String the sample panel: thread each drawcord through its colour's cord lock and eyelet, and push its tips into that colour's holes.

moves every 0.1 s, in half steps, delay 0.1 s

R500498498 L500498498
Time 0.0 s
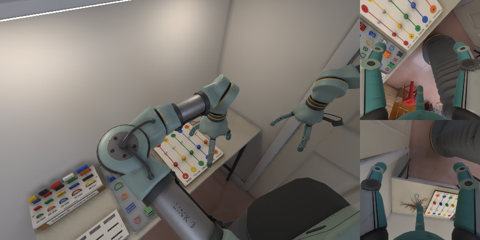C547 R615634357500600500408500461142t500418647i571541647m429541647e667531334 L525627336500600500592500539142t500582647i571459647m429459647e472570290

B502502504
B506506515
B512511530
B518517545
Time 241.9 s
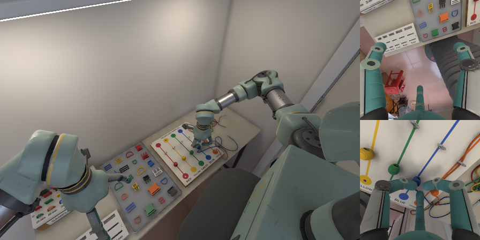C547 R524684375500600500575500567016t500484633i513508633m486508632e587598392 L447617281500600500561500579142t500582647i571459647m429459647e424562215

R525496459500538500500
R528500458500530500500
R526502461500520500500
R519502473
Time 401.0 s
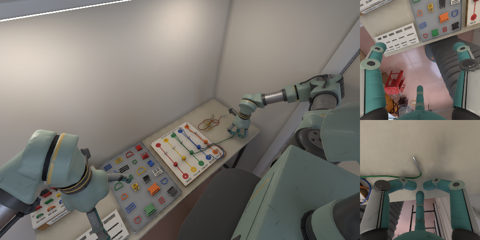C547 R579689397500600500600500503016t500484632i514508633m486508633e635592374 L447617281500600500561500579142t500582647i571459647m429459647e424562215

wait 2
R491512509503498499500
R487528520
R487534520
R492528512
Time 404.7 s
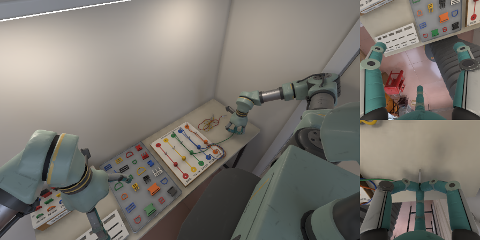C547 R575685399499600500600500509001t500489632i509505633m496502633e632592376 L447617281500600500561500579142t500582647i571459647m429459647e424562215

R460396458500472500500
R452392450499466502500
R446398445501462503500
R436418432501454503500
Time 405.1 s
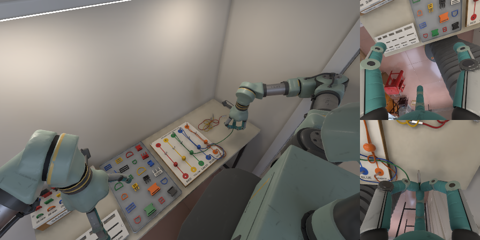C547 R568667392498600500596502527001t500489632i509505633m496502633e635590373 L447617281500600500561500579142t500582647i571459647m429459647e424562215

R426442421501446503500
R417468412501440503500
R414488409500438504500
R410498407500436504500
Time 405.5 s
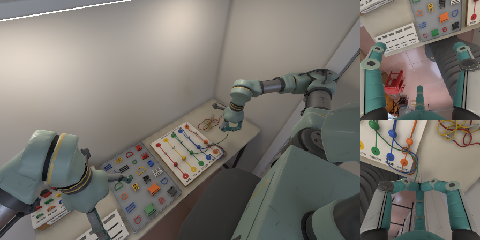C547 R554657378496600501582503557001t500489632i509505633m496502633e628589379 L447617281500600500561500579142t500582647i571459647m429459647e424562215

R411504405500438504500e384494558
R414512409503442503500
R420524414503450503500
R433544428501464503500
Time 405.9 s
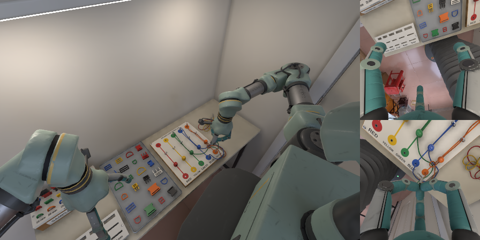C547 R538659362494600500554503584001t500489632i509505633m496502633e608588388 L447617281500600500561500579142t500582647i571459647m429459647e424562215

R446562440499478502500
R460572453499490502500
R468572464
R482562477
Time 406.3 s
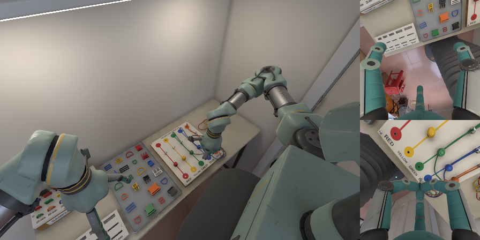C547 R528670351494600499542503591001t500489632i509505633m496502633e588594393 L447617281500600500561500579142t500582647i571459647m429459647e424562215

R492548488
R500528496
R501512498
hold
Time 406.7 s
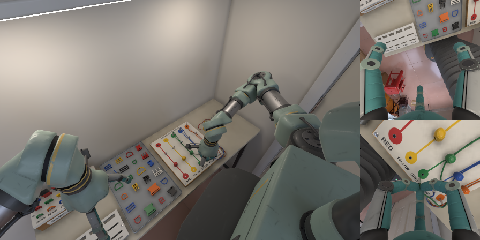C547 R526679349493600499542504591001t500489632i509505633m496502633e582600392 L447617281500600500561500579142t500582647i571459647m429459647e424562215

hold
hold
hold
hold
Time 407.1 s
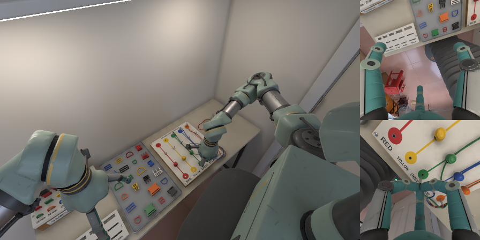C547 R526679349493600499542504590001t500489632i509505633m496502633e582600392 L447617281500600500561500579142t500582647i571459647m429459647e424562215

hold
hold
hold
R504502502500498515500
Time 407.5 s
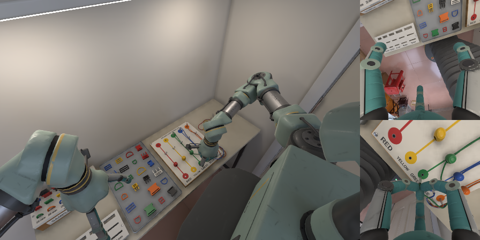C547 R526679349493600499542504590001t500489632i509505633m496502633e583600392 L447617281500600500561500579142t500582647i571459647m429459647e424562215

R505506504498500528500
R508508506497500536500
R506508505498500534500
R505504502
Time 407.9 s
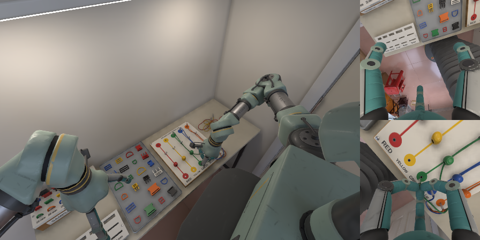C547 R527680350478597498541511590001t500489632i509505633m496502633e592602391 L447617281500600500561500579142t500582647i571459647m429459647e424562215

R502500501500500511500
hold
hold
hold
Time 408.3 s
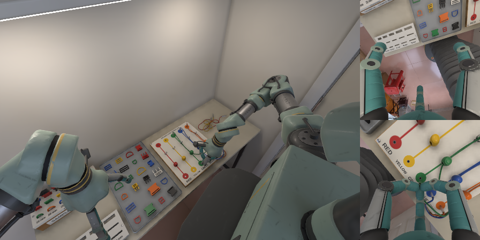C547 R527681351470596498540515590001t500489632i509505633m496502633e599602390 L447617281500600500561500579142t500582647i571459647m429459647e424562215

hold
hold
hold
hold
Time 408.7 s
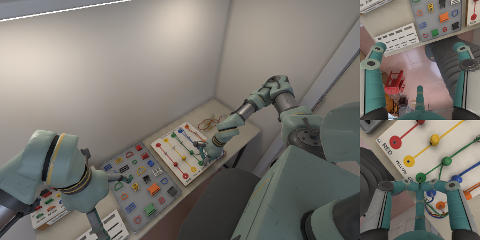C547 R527681351470595498540515590001t500489632i509505633m496502633e599602390 L447617281500600500561500579142t500582647i571459647m429459647e424562215

R497498497501500487500
R495498498503500475500
R490496498503500464500e407490517
R490494498504500462500e401484515
